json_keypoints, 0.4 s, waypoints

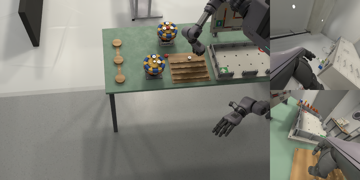R 65 -370 860, 0 0 -100, -51 86 0, 21, tips 15 21 124, 23 72 126, 5 43 75, -11 40 66, -27 37 59. L 483 217 1095, 72 25 -65, -69 13 -71, 96, tips 15 12 123, 26 -105 124, 5 -106 125, -16 -106 122, -40 -102 103. Base. Camera 1226 440 2556, -30 -41 -86, -82 58 1
{"right": {"points": [65.0, -369.8, 979.9, 75.3, -387.8, 859.9, 54.3, -352.1, 859.9], "thumb": [14.7, 21.3, 124.3], "index": [22.7, 71.9, 125.9], "middle": [5.0, 43.5, 74.5], "ring": [-11.3, 40.2, 65.7], "little": [-27.0, 37.3, 59.2]}, "left": {"points": [397.4, 186.3, 1173.2, 443.4, 223.9, 1053.9, 523.5, 209.2, 1136.5], "thumb": [15.0, 12.0, 123.1], "index": [25.9, -105.4, 124.4], "middle": [5.0, -106.2, 125.3], "ring": [-16.1, -106.3, 121.7], "little": [-39.7, -102.0, 103.2]}, "base": [0.0, 0.0, 0.000]}

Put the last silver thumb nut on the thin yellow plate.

{"right": {"points": [117.0, -385.0, 983.4, 127.4, -403.1, 863.4, 106.3, -367.3, 863.4], "thumb": [14.8, 21.1, 124.3], "index": [22.4, 72.0, 125.9], "middle": [5.0, 43.5, 74.6], "ring": [-11.6, 40.8, 65.2], "little": [-27.1, 37.7, 59.0]}, "left": {"points": [398.4, 185.8, 1173.6, 443.8, 222.9, 1054.0, 524.3, 208.7, 1136.3]}, "base": [0.4, -0.2, 0.000]}
